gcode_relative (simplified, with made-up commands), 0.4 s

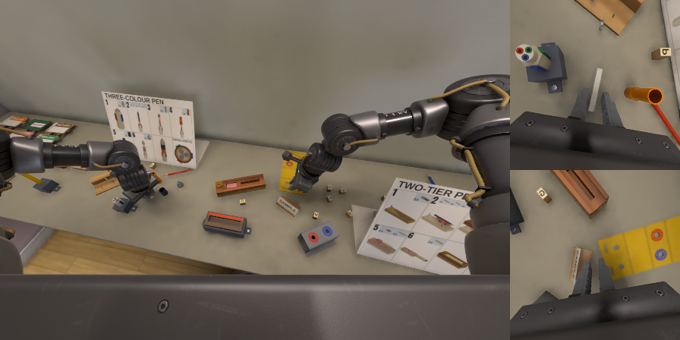R 460 -142 98, 15 23 -96, 96 -28 8, 14. L 467 456 23, 22 36 -91, 85 -53 0, 24. Base. Head 0 54. Camera 124 0 660, 59 0 -81, 0 -100 0

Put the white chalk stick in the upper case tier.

T2 G91 G1 X0.3 Y0.3 Z-3.6 A0.0 B0.0 C0.0 S18.1
